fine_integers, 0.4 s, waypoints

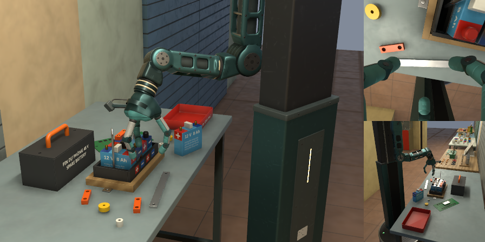R 148 310 917, -2 0 -100, 21 -98 0, 77, tips 0 -47 153, 41 23 153, -41 24 152. Base. Camera -842 1039 1450, 71 -62 -35, -66 -75 0
14780,31034,91692,31210,3371,-274,7720,0,-4669,15254,4068,2348,15252,-4074,2352,15217,0,0,0

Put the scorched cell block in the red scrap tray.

22499,27073,95221,31299,1676,-128,7711,0,-4710,15255,4061,2360,15247,-4022,2368,15213,-13,0,0
